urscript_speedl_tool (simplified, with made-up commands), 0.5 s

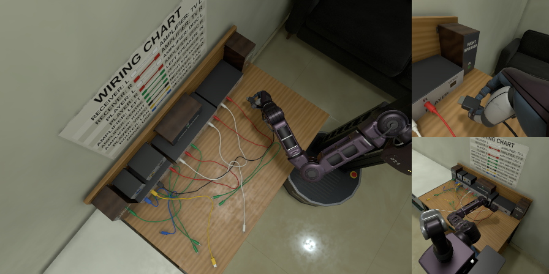R 215 1105 454, -45 87 20, 40 0 91, 9, tips 13 24 104, 13 52 105, 6 38 53, -8 36 47, -18 35 43. Base. Camera 1240, 0 97 24, 100 0 0

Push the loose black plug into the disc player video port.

speedl(in_tool([-0.001, 0.137, 0.170, -0.21, 0.01, 0.39]), a=5)
rq_move(255)
set_thumb([0.000, 0.000, 0.000])
set_index([-0.001, 0.002, 0.001])
set_middle([0.000, 0.000, 0.000])
set_ring([0.000, 0.000, 0.000])
set_little([0.000, 0.000, 0.000])
set_base([0.000, 0.000, 0.000])
